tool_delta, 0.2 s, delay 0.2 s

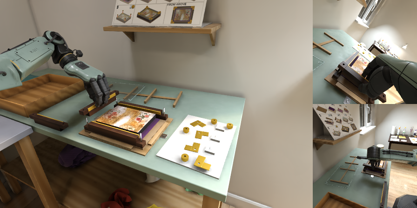R -229 318 660, 14 99 -6, 90 -16 -41, 17, tips 20 38 149, 27 74 150, 6 73 150, -17 73 145. Base. Camera 411, -2 46 89, 100 3 0

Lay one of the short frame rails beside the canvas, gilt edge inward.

R498502507499499504485t498519494i500489496m500495498r500497499 B500500500
